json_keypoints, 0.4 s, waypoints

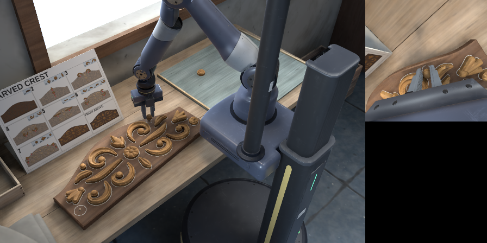R 392 214 57, 0 0 -100, -37 -93 0, 21. Base. Camera -533 879 1136, 52 -48 -70, -67 -74 0
{"arm": {"points": [392.0, 213.9, 177.0, 399.7, 232.7, 56.9, 384.5, 194.5, 57.0]}, "base": [0.0, 0.0, 0.000]}

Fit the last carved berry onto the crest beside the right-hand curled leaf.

{"arm": {"points": [392.8, 214.0, 166.3, 397.1, 223.5, 46.3, 389.7, 204.9, 46.3]}}
